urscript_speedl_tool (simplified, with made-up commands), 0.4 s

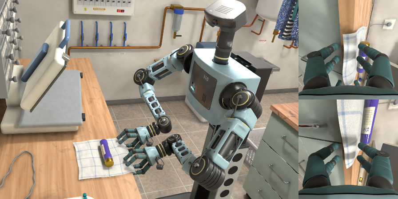R -28 852 1045, -87 41 -29, -39 -91 -13, 44, tips 19 -30 131, 19 30 131, -19 31 131, -19 -30 131. L 15 853 906, -87 40 -30, -38 -91 -13, 44, tips 19 30 131, 19 -30 131, -19 -30 131, -19 30 131. Base. Camera 845, 6 49 87, 99 -11 0

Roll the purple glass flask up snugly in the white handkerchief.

right: speedl(in_tool([0.000, 0.000, 0.000, 0.00, 0.00, 0.00]), a=5)
right: rq_move(154)
right: set_thumb([0.000, 0.000, 0.000])
right: set_index([0.000, 0.000, 0.000])
right: set_middle([0.000, 0.000, 0.000])
right: set_ring([0.000, 0.000, 0.000])
left: speedl(in_tool([0.000, 0.000, 0.000, 0.00, 0.00, 0.00]), a=5)
left: rq_move(154)
left: set_thumb([0.000, 0.000, 0.000])
left: set_index([0.000, 0.000, 0.000])
left: set_middle([0.000, 0.000, 0.000])
left: set_ring([0.000, 0.000, 0.000])
set_base([0.000, 0.000, 0.000])
